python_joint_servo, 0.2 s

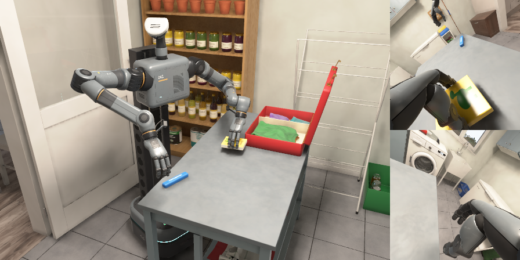R joints 75 101 -95 122 53 -42 69, 563 -384 986, 0 0 -100, 98 -19 0, 57, tips 17 10 124, 27 83 125, 6 83 125, -16 83 121. L joints -2 57 -19 130 66 -62 -23, 433 193 862, -1 0 -100, -47 88 0, 96, tips 17 10 123, 29 -103 124, 6 -102 124, -18 -103 121. Torso joints 673. Base. Camera 1565 -1035 1748, -69 58 -44, 65 76 -2
right.servo_j([1.301, 1.768, -1.658, 2.121, 0.933, -0.737, 1.208])
right.gripper.move(0.057)
right.move_thumb(0.017, 0.010, 0.124)
right.move_index(0.027, 0.083, 0.125)
right.move_middle(0.006, 0.083, 0.125)
right.move_ring(-0.016, 0.083, 0.121)
left.servo_j([-0.034, 0.995, -0.330, 2.262, 1.151, -1.083, -0.395])
left.gripper.move(0.096)
left.move_thumb(0.017, 0.010, 0.123)
left.move_index(0.029, -0.103, 0.124)
left.move_middle(0.006, -0.102, 0.124)
left.move_ring(-0.018, -0.103, 0.121)
torso.move(0.673)
base.move(0.000, 0.000, 0.000)

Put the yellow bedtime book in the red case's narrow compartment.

right.servo_j([1.301, 1.769, -1.658, 2.122, 0.932, -0.737, 1.209])
right.move_index(0.027, 0.084, 0.125)
right.move_ring(-0.016, 0.084, 0.121)
left.servo_j([-0.029, 1.021, -0.284, 2.304, 1.183, -1.114, -0.357])
left.gripper.move(0.082)
left.move_thumb(0.019, -0.015, 0.127)
left.move_index(0.029, -0.093, 0.126)
left.move_middle(0.006, -0.096, 0.125)
left.move_ring(-0.019, -0.100, 0.122)
